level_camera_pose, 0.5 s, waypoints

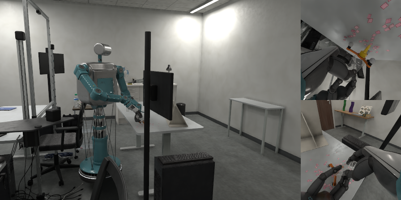R -107 512 2044, 38 84 40, 61 10 -79, 19, tips 14 34 123, 25 64 125, 6 70 125. L -90 540 2066, 43 -11 -90, 57 -73 36, 20, tips 15 -35 123, 23 -69 125, 7 -70 124. Base. Camera 626, 0 17 99, 100 -1 0
R473628761538584540561510421019t500500500i500500500m500500500 L478635766543489410557427536020t500500500i500500500m500500500 B500500500

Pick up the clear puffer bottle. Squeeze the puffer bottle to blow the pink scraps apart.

R473626761537584540561510421024t500497500i500504500m501503500 L478633767543489410557427537007t500489497i499506499m500506498
